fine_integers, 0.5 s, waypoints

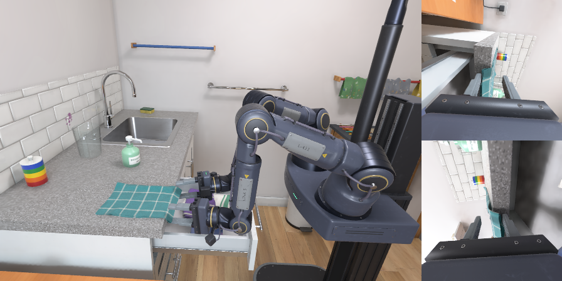R 608 26 918, 98 17 -11, -11 0 -99, 48. L 609 162 917, 98 -18 -11, 11 0 99, 48. Base. Camera 484 789 1451, 1 -92 -39, -100 -3 3
60779,2634,91770,-13539,11673,-10244,4815,60867,16232,91707,13604,11576,10137,4777,0,0,0

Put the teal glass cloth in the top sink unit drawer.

60411,2585,92566,-13520,11655,-10250,4414,60578,16207,92591,13572,11516,10193,4376,1,-2,0
